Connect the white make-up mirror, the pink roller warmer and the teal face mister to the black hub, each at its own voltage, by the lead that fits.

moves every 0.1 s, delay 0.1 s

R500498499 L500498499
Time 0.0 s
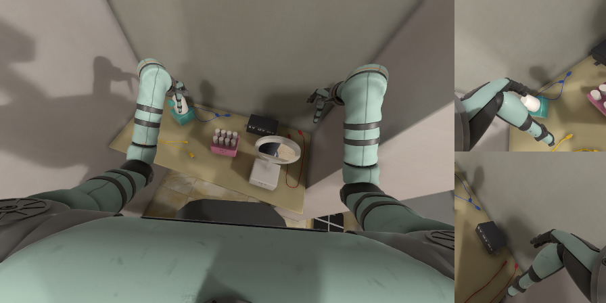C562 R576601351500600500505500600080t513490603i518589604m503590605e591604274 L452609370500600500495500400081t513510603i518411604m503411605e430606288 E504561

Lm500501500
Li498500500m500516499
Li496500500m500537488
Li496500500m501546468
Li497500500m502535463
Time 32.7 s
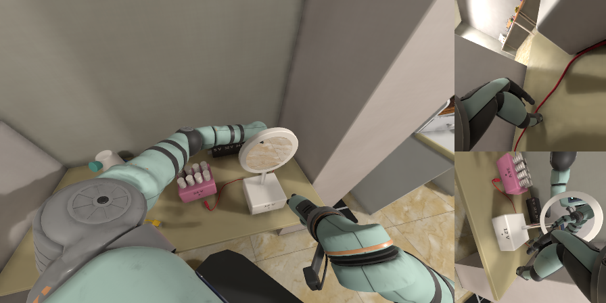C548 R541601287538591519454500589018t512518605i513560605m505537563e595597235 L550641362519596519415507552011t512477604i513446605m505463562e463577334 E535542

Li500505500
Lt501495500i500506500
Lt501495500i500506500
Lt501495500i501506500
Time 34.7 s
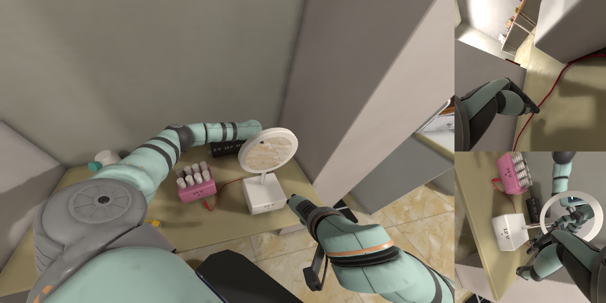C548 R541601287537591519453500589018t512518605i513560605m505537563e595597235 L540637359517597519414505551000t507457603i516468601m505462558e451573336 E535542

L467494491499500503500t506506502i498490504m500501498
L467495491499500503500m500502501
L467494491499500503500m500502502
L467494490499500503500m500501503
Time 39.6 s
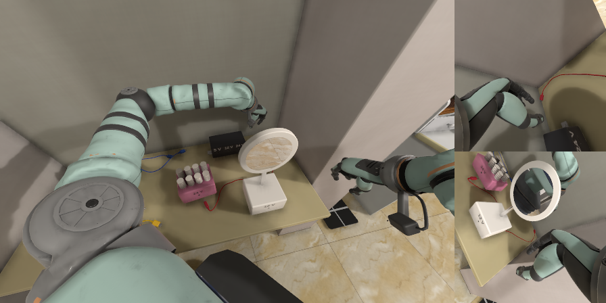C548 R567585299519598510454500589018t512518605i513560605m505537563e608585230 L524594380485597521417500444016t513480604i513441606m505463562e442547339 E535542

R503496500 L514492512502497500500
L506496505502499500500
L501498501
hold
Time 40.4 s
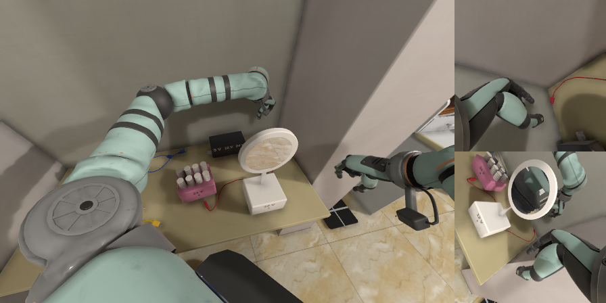C548 R568584299519598509454500589018t512518605i513560605m505537563e610582229 L530592385484596522420500440016t513480604i513441606m505463562e447548340 E535542

R501518500500500501500e523489494 L500519499499500500500e502529505
R501523500e521494495 L501524500e502533506
R500525499e517500497 L500527500e502534506
R500521499e513503501 L500521499e501529506
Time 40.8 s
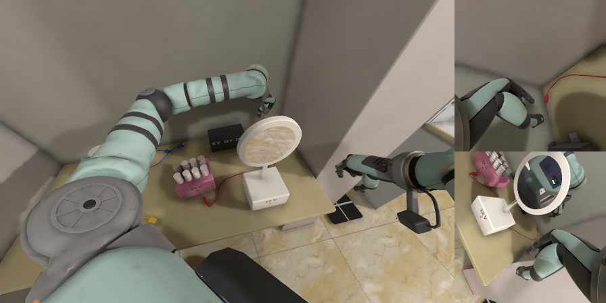C550 R565585296518598509454500589018t512518605i513560605m505537563e616569223 L527593381483596521420500440016t513480604i513441606m505463562e444551337 E535542

R500519498e511506503 L499518498e501527506
R499519498e510507504 L499518498e501527506
R499518499e509507504 L499518499e502527506
R500516499e509506504 L500516499e502525506
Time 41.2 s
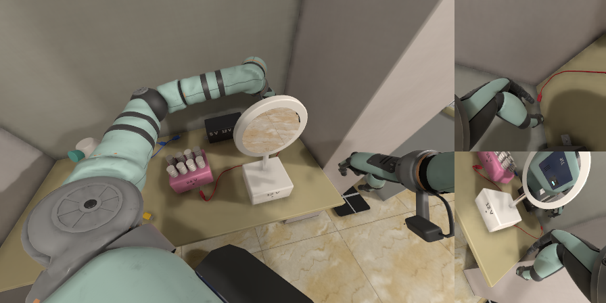C552 R562583291518598509453500589018t512518605i513560605m505537563e618560220 L523591376484596521421500439016t513480604i513441606m505463562e439552335 E535542

R500517498e509505505 L499516499e502525507
R499514498e509503506 L499513498e501525507
R499507498e508498506 L499506498e501520506
R499500498e504493502 L499498498501500500500e502510503
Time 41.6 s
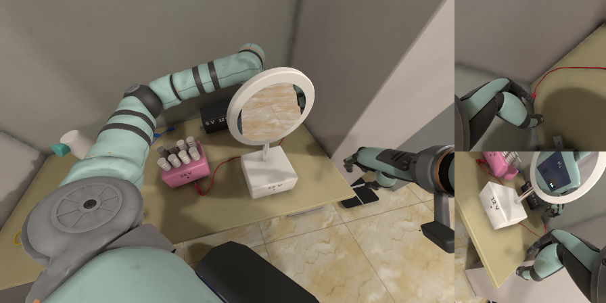C554 R558579286518598510453500588018t512518605i513560605m505537563e618551217 L518587371483596521421500439016t513480604i513441606m505463562e435549331 E535542

Re501494499 L499495498
hold
R499500498500500500500
hold
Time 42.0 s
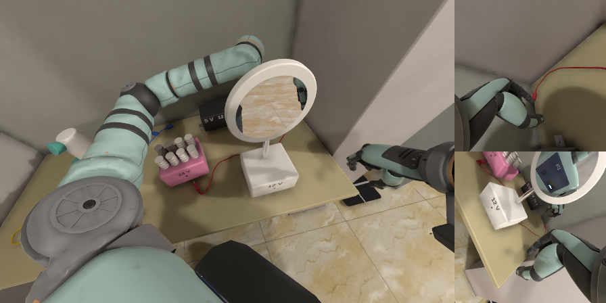C554 R557577285518598510453500588018t512518605i513560605m505537563e619546217 L518584370483596522421501439016t513480604i513441606m505463562e434550332 E535542

L501501501
L503502504500499500500
L506504507501497501500
L510507513501495501500
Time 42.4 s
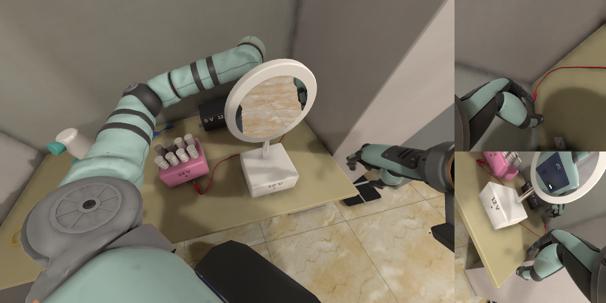C554 R557577285518598510453500588018t512518605i513560605m505537563e619546217 L519586373482596522422500437016t513480604i513441606m505463562e436551332 E535542

L514510519501494501500
L517512524502492502500
L519514526503492502500
L519514526503492501500
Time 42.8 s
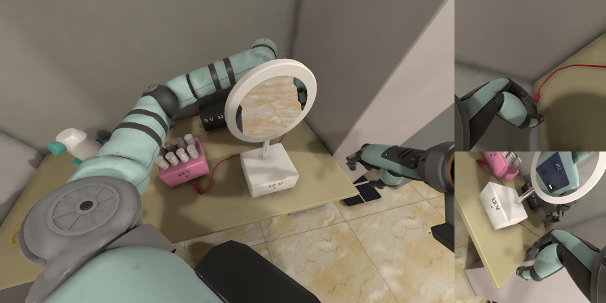C554 R557577286518598510453500588018t512518605i513560605m505537563e619546217 L526591383477595521430499429016t513480604i513441606m505463562e449554333 E535542

L518513526502492501500
L513513523502494501500
L509513519502497501500
L506511514
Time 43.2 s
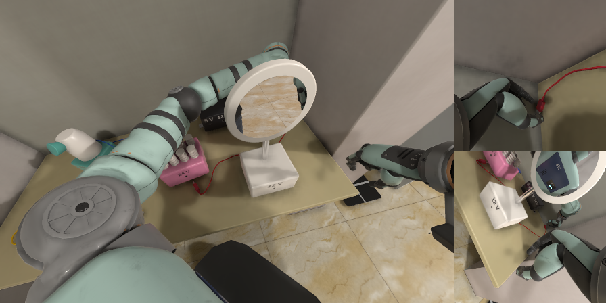C554 R557577285518598510453500588018t512518605i513560605m505537563e618546217 L532598394473594520437499423016t513480604i513441606m505463562e463557331 E535542

L503508509
L501505506
L500502503
hold
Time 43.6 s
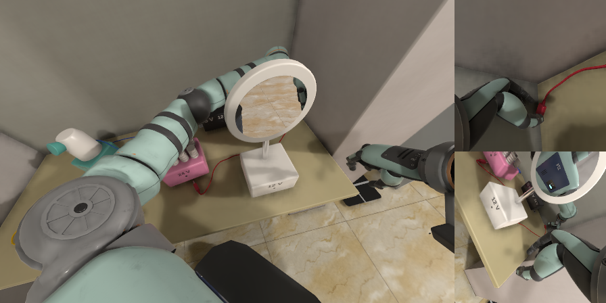C554 R557577285518598510453500588018t512518605i513560605m505537563e619546217 L533601397473594521437499423016t513480604i513441606m505463562e467557330 E535542

L499499499
hold
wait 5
L498500500500499500500
L498503503
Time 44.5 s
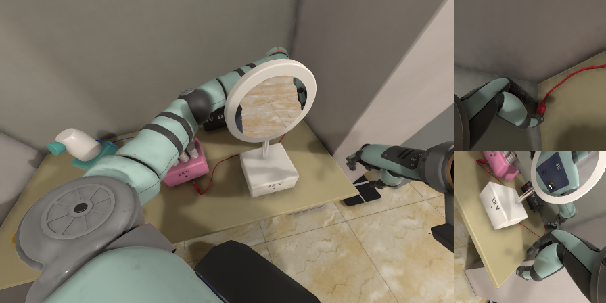C554 R557577285518598510453500588018t512518605i513560605m505537563e619546217 L533601398473594521437500423016t513480604i513441606m505463562e467557330 E535542

L498507504
L498509504501500500500
L499508502
L499506500
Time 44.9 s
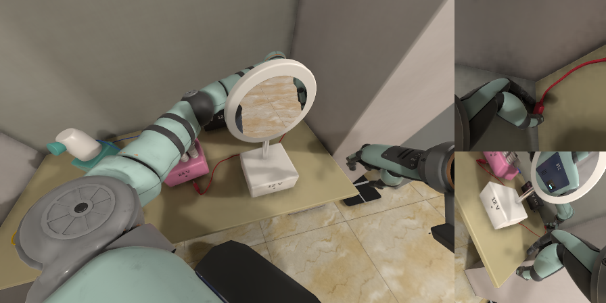C554 R557577285518598510453500588018t512518605i513560605m505537563e619546217 L533605400473594522437500422015t513480604i513441606m505464562e469559329 E535542

L498505499
L498503499
hold
hold
Lt500495500i500506500
